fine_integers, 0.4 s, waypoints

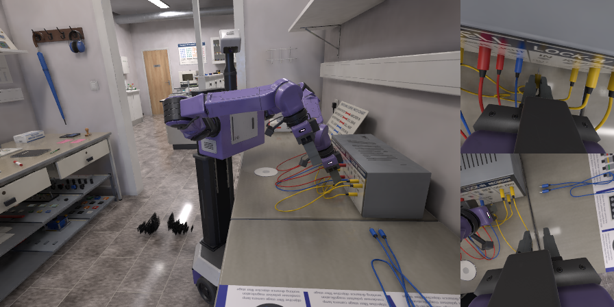R 609 -239 223, 35 24 -91, 58 -82 0, 26. L 603 -23 62, 34 24 -91, 58 -81 0, 11. Base. Camera 932 -921 486, -67 68 -31, 72 69 -6
60945,-23904,22274,-28083,-8955,-6243,2605,60323,-2322,6242,-28080,-8978,-6089,1107,0,0,0

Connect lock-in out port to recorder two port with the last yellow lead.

60950,-23896,22269,-28085,-8955,-6243,2605,61084,-1656,6314,-28103,-8997,-6196,21,-15,0,-6
